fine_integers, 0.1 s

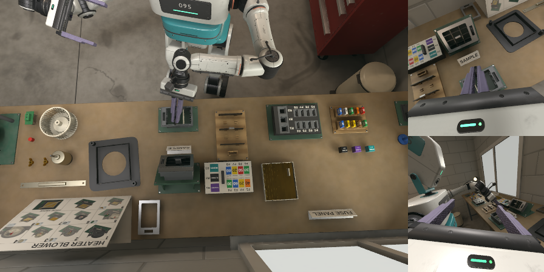R 320 -276 341, 14 99 -7, 93 -16 -33, 128. L 551 35 133, 59 -5 -81, -8 -100 0, 8. Base. Camera 805 209 1095, -21 -5 -98, -20 98 0
32025,-27556,34087,-14947,-9082,-10332,12800,55094,3482,13264,29560,-1200,9714,763,0,0,0

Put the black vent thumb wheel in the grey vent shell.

32022,-27580,34080,-14940,-9077,-10336,12800,53998,269,12906,30027,1150,9876,0,21,11,3
